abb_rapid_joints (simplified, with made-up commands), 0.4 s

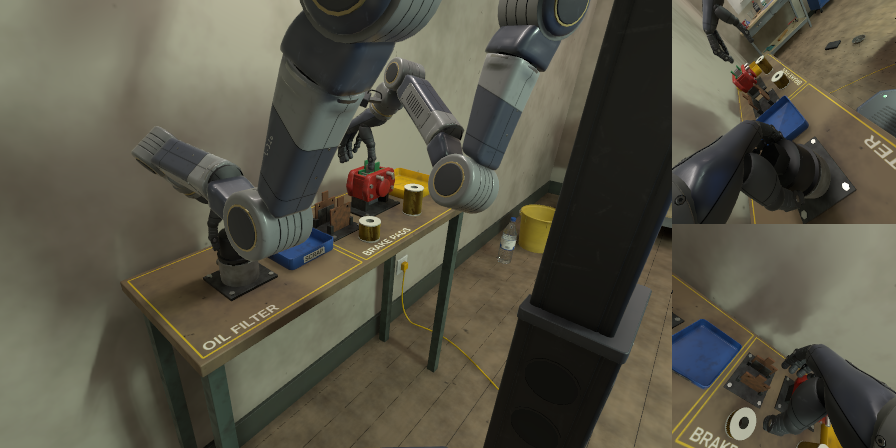R joints -65 23 80 116 -10 -84 -25, 452 -204 214, 0 0 -100, 100 2 0, 74, tips 15 2 125, 21 91 126, 4 91 125, -12 92 122, -27 90 109. L joints 11 32 -10 62 42 -96 -93, 498 139 107, 0 0 -100, 6 100 0, 72, tips 15 -4 124, 21 -91 126, 4 -90 126, -12 -89 121, -28 -92 108. Torso joints 763. Base. Camera -158 505 496, 62 -65 -44, -72 -69 0
T_ROB_R: MoveAbsJ [-65.1,23.4,80.2,116.1,-9.7,-84.3,-25.0], v10, fine, tool0;
T_ROB_R: g_MoveTo 74.0;
T_ROB_R: Set_thumb [15.0,2.2,124.6];
T_ROB_R: Set_index [21.0,91.1,125.7];
T_ROB_R: Set_middle [4.0,91.4,125.3];
T_ROB_R: Set_ring [-12.4,92.0,121.6];
T_ROB_R: Set_little [-27.1,90.1,108.8];
T_ROB_L: MoveAbsJ [10.7,31.9,-9.6,61.7,41.8,-96.1,-92.7], v10, fine, tool0;
T_ROB_L: g_MoveTo 71.9;
T_ROB_L: Set_thumb [15.1,-3.7,124.4];
T_ROB_L: Set_index [21.2,-90.9,125.7];
T_ROB_L: Set_middle [4.2,-90.4,125.6];
T_ROB_L: Set_ring [-12.3,-88.9,121.4];
T_ROB_L: Set_little [-27.9,-91.9,108.3];
Set_torso [763.5];
Set_base [0.0,0.0,0.0];

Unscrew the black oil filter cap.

T_ROB_R: g_MoveTo 74.2;
T_ROB_R: Set_thumb [15.2,2.7,124.1];
T_ROB_R: Set_index [21.0,91.2,125.6];
T_ROB_R: Set_middle [4.0,91.6,125.3];
T_ROB_R: Set_ring [-12.5,91.8,121.7];
T_ROB_R: Set_little [-28.0,93.6,107.3];
T_ROB_L: MoveAbsJ [10.7,32.7,-10.0,60.7,42.0,-97.1,-94.6], v10, fine, tool0;
T_ROB_L: g_MoveTo 68.4;
T_ROB_L: Set_thumb [15.1,-5.4,124.4];
T_ROB_L: Set_index [21.3,-91.9,125.7];
T_ROB_L: Set_middle [4.2,-90.4,124.6];
T_ROB_L: Set_ring [-12.3,-84.9,121.3];
T_ROB_L: Set_little [-27.9,-84.9,109.3];
Set_base [0.1,0.0,0.0];
